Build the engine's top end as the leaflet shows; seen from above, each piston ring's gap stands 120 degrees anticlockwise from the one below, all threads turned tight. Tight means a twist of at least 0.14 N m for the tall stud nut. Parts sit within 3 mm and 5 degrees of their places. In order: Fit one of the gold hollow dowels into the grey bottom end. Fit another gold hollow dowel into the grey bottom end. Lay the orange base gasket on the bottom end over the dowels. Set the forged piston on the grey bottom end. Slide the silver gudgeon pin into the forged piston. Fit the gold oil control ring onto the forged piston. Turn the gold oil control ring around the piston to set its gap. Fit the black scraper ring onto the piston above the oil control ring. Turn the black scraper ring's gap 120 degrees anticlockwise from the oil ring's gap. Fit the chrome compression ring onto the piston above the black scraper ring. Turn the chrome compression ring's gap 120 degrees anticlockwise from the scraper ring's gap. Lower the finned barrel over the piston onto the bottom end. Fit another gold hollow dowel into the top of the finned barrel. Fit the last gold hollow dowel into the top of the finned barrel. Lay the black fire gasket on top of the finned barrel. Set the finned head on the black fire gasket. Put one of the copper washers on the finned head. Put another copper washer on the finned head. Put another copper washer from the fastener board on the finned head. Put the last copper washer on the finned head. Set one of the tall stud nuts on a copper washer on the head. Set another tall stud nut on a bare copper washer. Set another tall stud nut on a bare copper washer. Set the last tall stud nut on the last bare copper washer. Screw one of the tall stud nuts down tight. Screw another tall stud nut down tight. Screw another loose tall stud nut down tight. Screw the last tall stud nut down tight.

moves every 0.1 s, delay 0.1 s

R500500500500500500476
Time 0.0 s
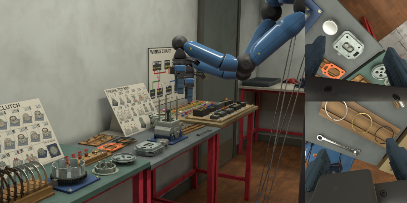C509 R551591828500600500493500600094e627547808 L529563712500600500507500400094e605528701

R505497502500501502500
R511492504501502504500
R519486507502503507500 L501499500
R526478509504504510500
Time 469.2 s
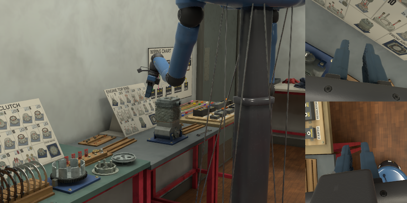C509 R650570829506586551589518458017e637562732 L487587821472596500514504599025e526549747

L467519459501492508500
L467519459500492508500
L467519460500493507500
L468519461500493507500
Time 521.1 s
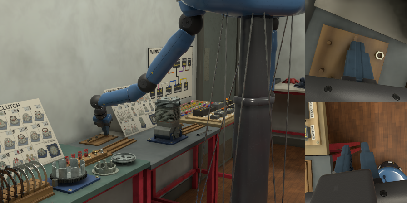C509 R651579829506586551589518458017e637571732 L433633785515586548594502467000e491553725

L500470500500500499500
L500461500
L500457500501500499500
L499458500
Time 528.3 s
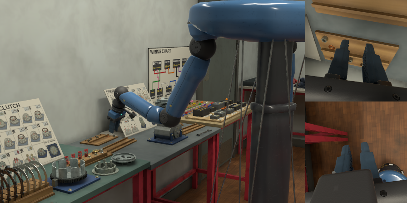C509 R660605788506586551589518458017e647597691 L444621755477592533444516418025e518588687

L500497509490528518500
L500497509489528517500
L500497509488528517500
L499498509488528517500
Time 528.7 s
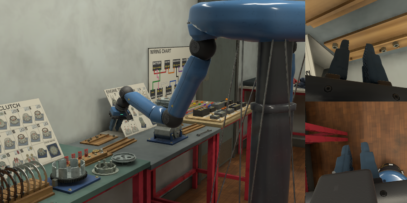C509 R660605788506586551589518458017e647597691 L444620760466589531412482455025e521589688

L499499510488528517500
L499499510487527518500
L499500509486527518500
L499500509485527517500
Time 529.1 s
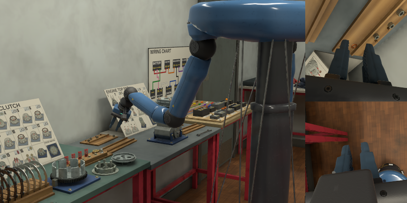C509 R660605788506586551589518458017e647597691 L444619764456584531412453501025e523589689

L498500509485526517500
L498501510485526517500
L498502510484526518500
L497502510484526518500
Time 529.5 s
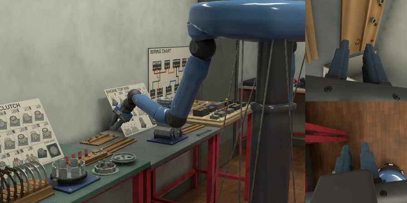C509 R660605788506586551589518458017e647597691 L443620768447579532436438546025e525589690

L497502510484525518500
L496503509483524518500
L496504509482524518500
L496504510482524518500
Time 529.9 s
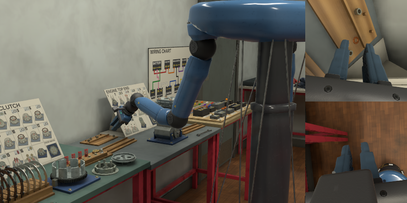C509 R660605788506586551589518458017e647597691 L441621773439571534478443579025e526590690

L496505510482523518500
L495505509482522518500
L495505507483520517500
L496505507485518515500
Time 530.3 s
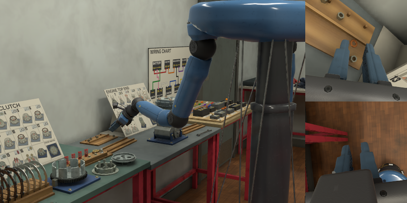C509 R660605788506586551589518458017e647597691 L439623777433564538522469592025e527590691

L497505506488514512500
L497503504491510509500
L498502503493508507500
L499502502495506506500
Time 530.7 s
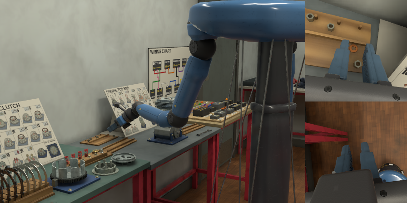C509 R660605788506586551589518458017e647597691 L437626780430559541546493588025e527589692

hold
hold
L499501500
L494505503
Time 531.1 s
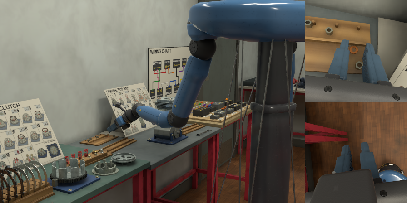C509 R660605788506586551589518458017e647597691 L437626780429557542551500586025e527589692

L490508506
L489511507
L490511506500501499500
L494511503
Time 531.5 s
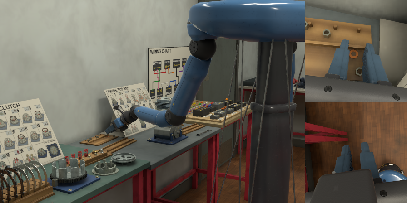C509 R660605788506586551589518458017e647597691 L434630782429557542551500586025e524587695

L497509501500500500500
L500507500
L500503500
hold
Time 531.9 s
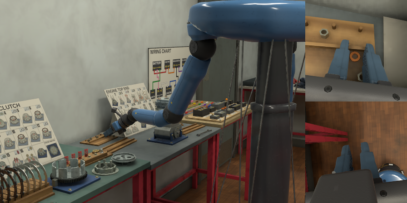C509 R660605788506586551589518458017e647597691 L432634783430557542552500586025e522586697

hold
L500502500500500500497
hold
hold
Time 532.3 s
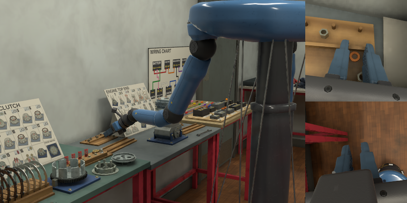C509 R660605788506586551589518458017e647597691 L432634783430557542552500586025e522586697

hold
L500502500499500499497
hold
L500502499500500500497
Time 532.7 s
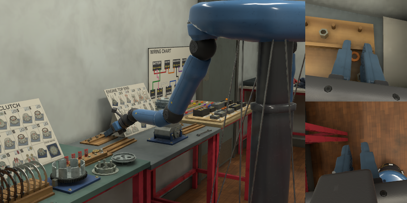C509 R660605788506586551589518458017e647597691 L432634783430557542552500586019e521585697

hold
L501502499500500499497
hold
hold
